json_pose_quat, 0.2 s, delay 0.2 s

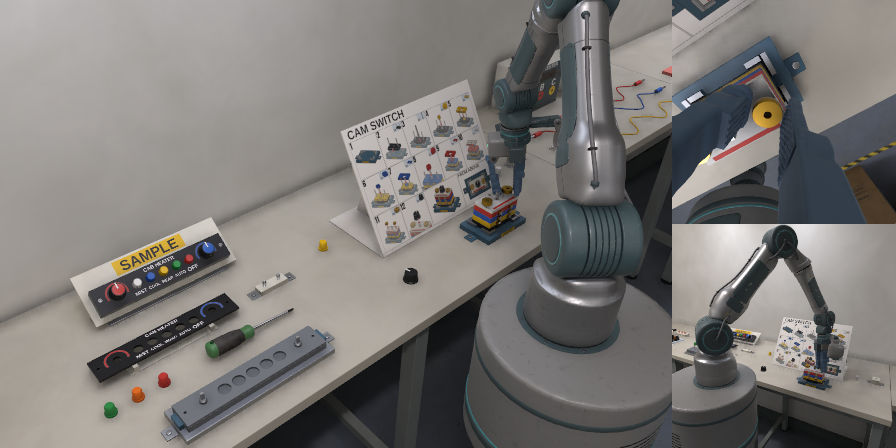R 436 -267 92, -8 -11 -99, -59 -80 14, 29. Base. Camera -475 775 956, 69 -42 -59, -52 -86 0
{"arm": {"position": [0.436, -0.267, 0.092], "rotation": [0.066, 0.948, -0.312, -0.020], "gripper": 0.029}, "base": [0.000, 0.000, 0.000]}

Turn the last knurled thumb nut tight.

{"arm": {"position": [0.434, -0.262, 0.093], "rotation": [0.061, 0.873, -0.482, -0.033], "gripper": 0.019}}
